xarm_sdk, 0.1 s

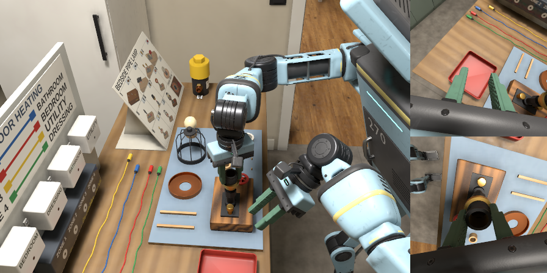R 526 -21 171, 0 0 -100, 98 20 0, 36. L 506 177 239, 70 7 -71, 9 -100 -1, 35. Base. Camera 680 700 927, -10 -76 -64, -99 16 -4
right.set_servo_cartesian([526.4, -21.2, 171.0, 180.0, 0.3, 101.6])
right.set_gripper_position(280)
left.set_servo_cartesian([506.4, 177.2, 239.4, -179.6, -44.9, 5.0])
left.set_gripper_position(271)
base.move(0.0, 0.0, 0.0)

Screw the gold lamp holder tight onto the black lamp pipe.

right.set_servo_cartesian([525.8, -20.3, 170.1, 180.0, 0.3, 85.6])
right.set_gripper_position(190)
left.set_servo_cartesian([506.3, 177.4, 239.3, -179.6, -44.9, 5.0])
base.move(0.0, 0.1, 0.0)
